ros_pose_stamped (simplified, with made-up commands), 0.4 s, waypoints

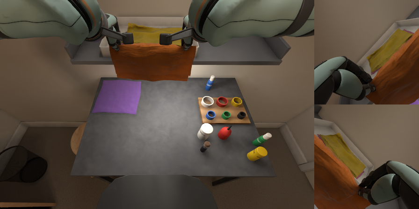R 458 -79 455, 25 -1 -97, 97 -1 25, 0, tips 13 37 103, 18 45 105, 4 46 104. L 459 112 455, 25 -1 -97, -97 1 -25, 0, tips 14 -36 103, 17 -46 105, 4 -48 105. Base. Head 0 52. Camera 99 0 691, 57 0 -82, 0 -100 0
right_pose: {position: {x: 0.4583, y: -0.0794, z: 0.4552}, orientation: {x: 0.705, y: 0.698, z: 0.089, w: 0.092}}
right_gripper: {position: 0.0000}
right_thumb: {thumb_x: 0.0131, thumb_y: 0.0368, thumb_z: 0.1028}
right_index: {index_x: 0.0185, index_y: 0.0449, index_z: 0.1053}
right_middle: {middle_x: 0.0036, middle_y: 0.0457, middle_z: 0.1035}
left_pose: {position: {x: 0.4588, y: 0.1122, z: 0.4548}, orientation: {x: -0.699, y: 0.704, z: -0.089, w: 0.085}}
left_gripper: {position: 0.0000}
left_thumb: {thumb_x: 0.0137, thumb_y: -0.0361, thumb_z: 0.1031}
left_index: {index_x: 0.0175, index_y: -0.0457, index_z: 0.1052}
left_middle: {middle_x: 0.0044, middle_y: -0.0475, middle_z: 0.1047}
base: {forward: 0.0000, left: 0.0000, turn_left: 0.000}
head: {pan: 0.000, tilt: 0.902}

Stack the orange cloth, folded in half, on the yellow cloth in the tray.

right_pose: {position: {x: 0.5094, y: -0.0698, z: 0.5415}, orientation: {x: 0.700, y: 0.693, z: 0.122, w: 0.126}}
right_thumb: {thumb_x: 0.0165, thumb_y: 0.0618, thumb_z: 0.0887}
right_index: {index_x: 0.0155, index_y: 0.0243, index_z: 0.0944}
right_middle: {middle_x: 0.0044, middle_y: 0.0401, middle_z: 0.1003}
left_pose: {position: {x: 0.5105, y: 0.1212, z: 0.5415}, orientation: {x: -0.694, y: 0.699, z: -0.123, w: 0.120}}
left_gripper: {position: 0.0004}
left_thumb: {thumb_x: 0.0163, thumb_y: -0.0607, thumb_z: 0.0898}
left_index: {index_x: 0.0162, index_y: -0.0259, index_z: 0.0950}
left_middle: {middle_x: 0.0035, middle_y: -0.0388, middle_z: 0.1003}
base: {forward: -0.0001, left: 0.0000, turn_left: 0.000}
